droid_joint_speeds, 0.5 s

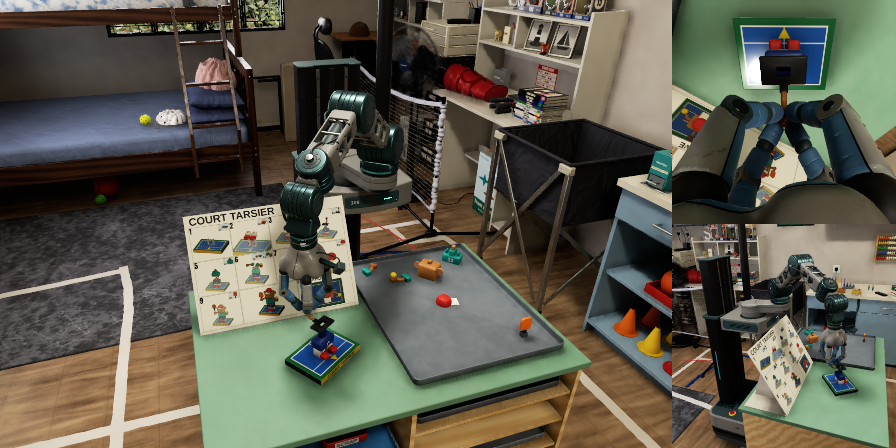R joints -14 56 49 72 0 60 59, 582 -282 138, 0 0 -100, -18 -98 0, 10, tips 0 -14 157, 15 0 157, 0 15 158, -14 0 157. Torso joints 579. Base. Camera 1481 -499 839, -84 27 -47, 31 95 0

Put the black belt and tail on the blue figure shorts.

[-0.07, 0.04, 0.00, 0.07, 0.10, -0.13, -0.02, 1.00, 0.000, 0.000, 0.000, 0.000, 0.000, 0.000, 0.000, 0.000, 0.000, 0.000, 0.000, 0.000, 0.000, 0.000, 0.000, 0.000]
